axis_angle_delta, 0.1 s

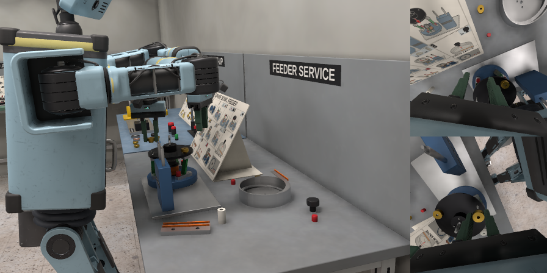R 219 97 187, -1 1 -100, -97 24 2, 25. L 403 117 202, 0 0 -100, -60 -80 0, 41. Base. Camera 101 -1165 494, 23 94 -24, 97 -25 -6

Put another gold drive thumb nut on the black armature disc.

right position: 0.1 -0.1 -0.5; gripper: 0.1
